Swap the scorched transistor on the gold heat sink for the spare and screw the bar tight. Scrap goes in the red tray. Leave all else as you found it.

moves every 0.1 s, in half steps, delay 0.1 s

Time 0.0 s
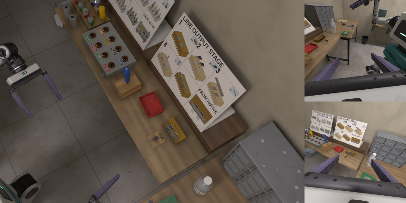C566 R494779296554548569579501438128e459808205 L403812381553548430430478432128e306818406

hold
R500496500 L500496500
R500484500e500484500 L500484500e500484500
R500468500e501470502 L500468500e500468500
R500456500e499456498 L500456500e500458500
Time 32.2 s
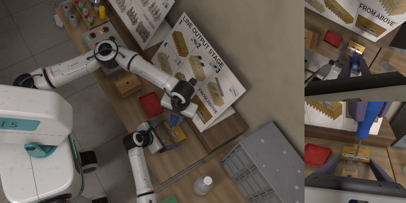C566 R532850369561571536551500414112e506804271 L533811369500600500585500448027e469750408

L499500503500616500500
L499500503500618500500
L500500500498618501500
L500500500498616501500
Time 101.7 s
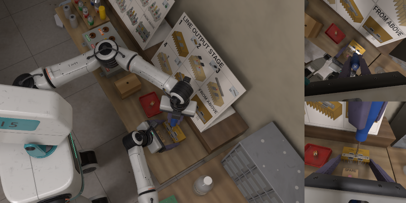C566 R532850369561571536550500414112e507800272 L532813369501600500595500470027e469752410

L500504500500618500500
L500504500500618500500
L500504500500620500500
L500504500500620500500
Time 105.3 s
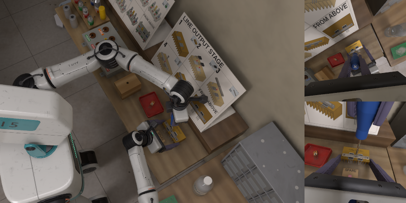C566 R532850369561571536550500414112e508800272 L532811369500600500527500404027e469752409

L500498500500384500500
L502498499500384500500
L502500499500386500500
L499502498500404500500
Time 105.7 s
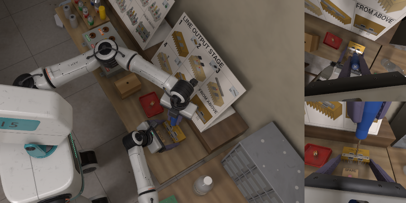C566 R532850369561571536550500414112e508800272 L533811369500600500592500461027e469751409

L500502500500430500500
L501506502500462500500
L500512500500494500500
L498510501500534500500
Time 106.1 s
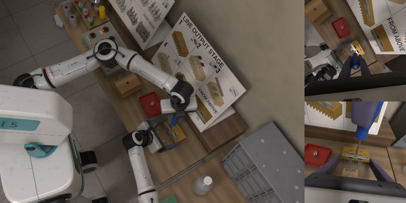C566 R532850369561571536550500414112e508800272 L533812369500600500599500515027e469750409

L500504500500568500500
L500504500500594500500
L500504500500612500500
L498504501500618500500
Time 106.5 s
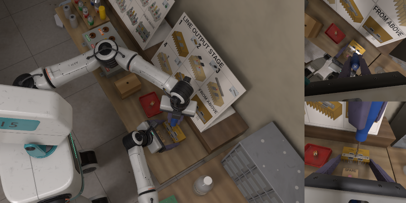C566 R532850369561571536550500414112e508800272 L533813369500600500595500470027e469751409

L498504501500618500500
L500504500500620500500
L500504500500620500500
L500504500500620500500
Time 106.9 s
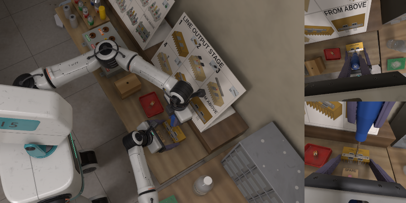C566 R532850369561571536550500414112e508800272 L532813370500600500537500407027e469753410

L500504500500620500500
L500504500500620500500
L500504500500620500500
L500504500500618500500
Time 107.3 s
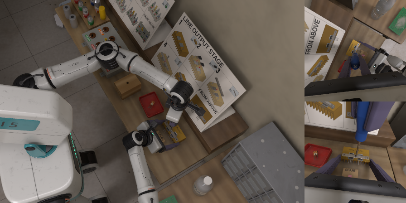C566 R532850369561571536550500414112e508800272 L532813370500600500450500413027e469754410

L500504500498618501500
L500504500501620502500
L499504498500620500500
L499504498500620500500
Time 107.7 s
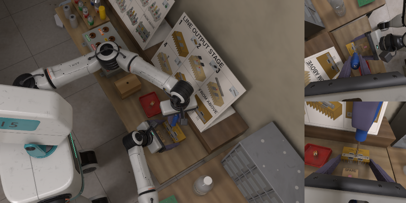C566 R532850369561571536550500414112e508800272 L533813370500600500401500485027e470755410

L500504500499620503500
L500504500501620502500
L499504498501620502500
L499504498501618502500
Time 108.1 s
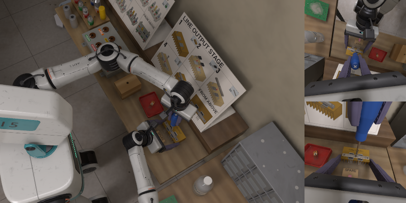C566 R532850369561571536550500414112e508800272 L533813370500600500427500568027e470756410

L497504499501610502500
L498504501500570500500
L498504501499526503500
hold
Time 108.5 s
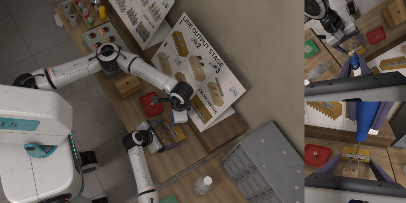C566 R532850369561571536550500414112e508800272 L533813369501600500491500600027e470757410

hold
L497496499500494500500
L498488501500478500500
L498488501499440503500
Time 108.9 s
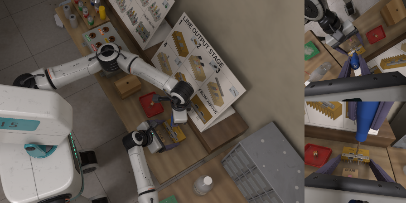C566 R532850369561571536550500414112e508800272 L533813369501600500491500600027e470757410

L500496500501404502500
L500500500500388500500
L500500500499384498500
L500500500500382500500
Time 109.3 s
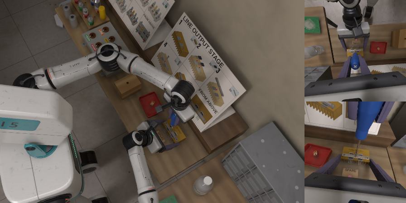C566 R532850369561571536550500414112e508800272 L533811370500600500433500575027e470756409

L500500500500382500500e496488501
L500500500500382500500
L498498501500384500500
L500498500500384500500
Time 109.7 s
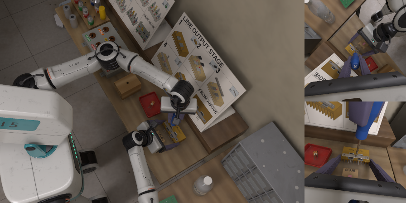C566 R532850369561571536550500414112e508800272 L533812370500600500400500494027e470754409

L500500500499382498500
L499500498499382498500
L500500500500382500500
L499500498498384501500
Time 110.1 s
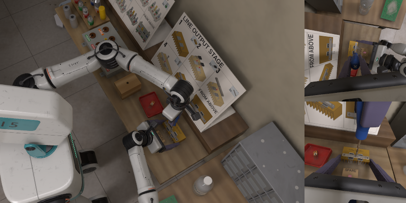C566 R532850369561571536550500414112e508800272 L532811370501600500442500418027e469753410

L499500498500384500500
L500500500500382500500
L500500500500382500500
L500498500500382500500
